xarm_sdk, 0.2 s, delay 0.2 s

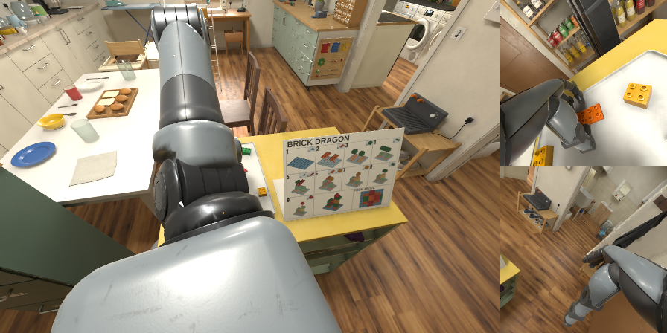R 616 -34 1314, 0 0 -100, 100 0 0, 96, tips 17 -13 122, 29 106 123, 6 107 125, -18 107 121. L 141 432 877, -1 0 -100, 3 100 0, 25, tips 17 -17 107, 27 -75 109, 6 -44 75, -13 -40 67. Base. Head 71 49. Camera 75 74 1510, 21 62 -75, 95 -32 0
right.set_servo_cartesian([615.8, -34.4, 1313.6, 179.9, 0.0, 90.0])
right.set_gripper_position(850)
right.move_thumb(16.9, -12.7, 121.9)
right.move_index(29.1, 106.0, 123.5)
right.move_middle(5.6, 107.0, 124.6)
right.move_ring(-18.0, 106.8, 121.1)
left.set_servo_cartesian([140.8, 432.2, 877.1, -180.0, -0.7, 178.1])
left.set_gripper_position(225)
left.move_thumb(17.3, -17.4, 107.0)
left.move_index(26.5, -74.6, 108.9)
left.move_middle(5.6, -44.0, 75.1)
left.move_ring(-13.1, -40.3, 67.1)
base.move(0.0, 0.0, 0.0)
head.move(71.1, 48.9)

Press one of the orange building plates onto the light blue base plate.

right.set_servo_cartesian([616.0, -34.3, 1313.5, 179.9, 0.1, 90.0])
left.set_servo_cartesian([141.3, 431.9, 869.6, -180.0, -0.6, 178.1])
left.set_gripper_position(226)
left.move_thumb(17.2, -17.2, 107.0)
left.move_index(26.6, -74.8, 109.0)
left.move_middle(5.6, -44.0, 75.2)
